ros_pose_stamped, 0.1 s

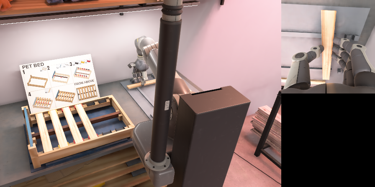R 812 -126 48, -1 0 -100, 100 9 -1, 25, tips 0 -25 175, 30 23 178, 0 23 178, -30 23 178. Base. Camera -590 444 919, 78 -32 -54, -36 -93 3
pose: {position: {x: 0.8117, y: -0.1259, z: 0.0480}, orientation: {x: -0.676, y: -0.737, z: 0.005, w: 0.005}}
gripper: {position: 0.0255}
thumb: {thumb_x: 0.0000, thumb_y: -0.0255, thumb_z: 0.1754}
index: {index_x: 0.0303, index_y: 0.0232, index_z: 0.1777}
middle: {middle_x: 0.0000, middle_y: 0.0233, middle_z: 0.1777}
ring: {ring_x: -0.0303, ring_y: 0.0234, ring_z: 0.1777}
base: {forward: 0.0000, left: 0.0000, turn_left: 0.000}

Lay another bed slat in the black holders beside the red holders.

pose: {position: {x: 0.8119, y: -0.1258, z: 0.0473}, orientation: {x: -0.676, y: -0.737, z: 0.005, w: 0.005}}
gripper: {position: 0.0176}
thumb: {thumb_x: 0.0000, thumb_y: -0.0220, thumb_z: 0.1754}
index: {index_x: 0.0303, index_y: 0.0198, index_z: 0.1777}
middle: {middle_x: 0.0000, middle_y: 0.0199, middle_z: 0.1777}
ring: {ring_x: -0.0303, ring_y: 0.0199, ring_z: 0.1777}
base: {forward: 0.0001, left: 0.0000, turn_left: 0.000}
